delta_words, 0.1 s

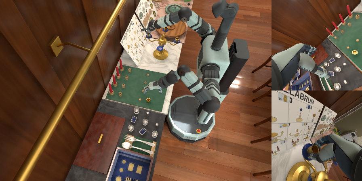R 96 1122 1368, 0 100 1, -6 -1 100, 23, tips 14 20 104, 20 56 106, 5 55 105, -9 36 47. L 90 990 659, 0 100 0, 98 0 -18, 81, tips 13 10 103, 18 -89 104, 3 -89 105, -11 -90 102. Base. Camera 1344, -2 83 56, 100 2 0

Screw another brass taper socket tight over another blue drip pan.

R right 0 cw 27 close 15t503531488i499483495m500487494r500500500 L right 0
